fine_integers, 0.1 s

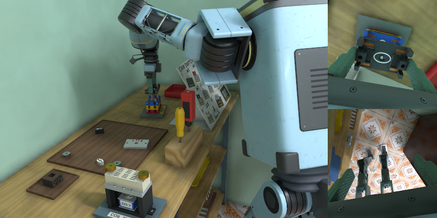R 330 -157 301, 1 0 -100, 0 -100 0, 110. L 562 380 131, 2 1 -100, 95 -32 1, 89. Base. Camera -723 545 572, 91 -15 -39, -18 -98 -4
32959,-15694,30093,-31410,-7,-80,11000,56169,37980,13130,25456,18371,277,8926,0,0,0

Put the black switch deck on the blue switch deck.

33001,-15684,30061,-31411,-5,-70,11000,56240,38049,12430,25464,18391,274,8533,-3,-1,0
